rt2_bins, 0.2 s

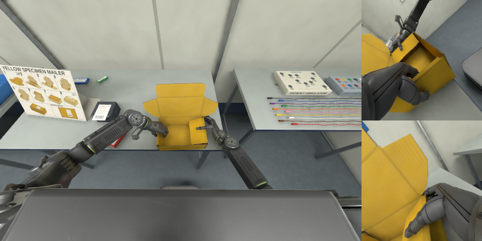R 492 -107 854, 34 92 -22, 94 -35 -3, 81, tips 15 -8 103, 18 81 106, 3 90 105, -11 91 102, -23 87 86. L 421 117 817, 0 0 -100, -7 100 0, 21, tips 13 -26 103, 18 -59 105, 3 -60 104, -10 -60 102, -23 -58 92. Base. Head 0 57. Camera 122 1 1451, 54 0 -84, 0 -100 0

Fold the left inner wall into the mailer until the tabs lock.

0 128 128 128 128 128 128 6 128 128 128 128 128 128 128 128 128 128 128 128 128 128 128 127 129 128 128 128 128 238 129 125 127 128 130 127 128 129 128 128 128 128 128 129 128 128 128 128 128 128
